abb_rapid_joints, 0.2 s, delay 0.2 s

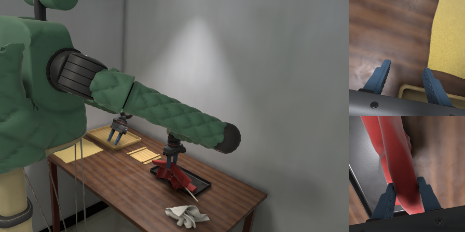R joints 63 42 -97 104 63 -71 -23, 669 -160 122, 0 0 -100, -100 -1 0, 37. L joints 49 47 -78 87 84 -95 42, 637 327 85, -54 -1 -84, -4 100 2, 55. Torso joints 936. Base. Camera -443 -1088 957, 71 60 -35, 67 -74 9
T_ROB_R: MoveAbsJ [63.3,42.4,-97.0,103.9,63.3,-71.1,-23.3], vmax, fine, tool0;
T_ROB_R: g_MoveTo 37.5;
T_ROB_L: MoveAbsJ [49.0,47.2,-78.1,87.3,84.0,-94.7,41.9], vmax, fine, tool0;
T_ROB_L: g_MoveTo 55.2;
Set_torso [935.6];
Set_base [0.0,0.0,0.0];

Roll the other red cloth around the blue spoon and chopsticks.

T_ROB_R: MoveAbsJ [62.7,41.0,-97.7,100.4,63.3,-69.3,-24.7], vmax, fine, tool0;
T_ROB_R: g_MoveTo 35.5;
Set_base [-0.1,0.0,0.0];
